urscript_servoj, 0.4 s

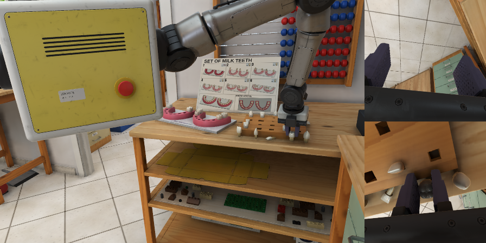R joints 47 127 -117 115 36 -12 -94, 38 -675 821, 22 -27 -94, -78 -62 0, 21. L joints 108 20 -86 102 109 -96 84, 449 15 1140, 0 0 -100, 0 -100 0, 94. Torso joints 295. Base. Camera -673 17 1196, 89 -32 -32, -36 -93 -6
servoj([0.8224, 2.2092, -2.0334, 2.0063, 0.6214, -0.2097, -1.6335]) # right
rq_move(199) # right
servoj([1.8853, 0.3477, -1.4977, 1.7805, 1.9000, -1.6811, 1.4624]) # left
rq_move(0) # left
set_torso([0.295])
set_base([0.000, 0.000, 0.0000])

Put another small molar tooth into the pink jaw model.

servoj([0.5475, 2.3167, -1.8297, 2.0936, 0.7138, -0.1167, -1.6000]) # right
rq_move(221) # right
set_base([0.000, 0.000, 0.0001])
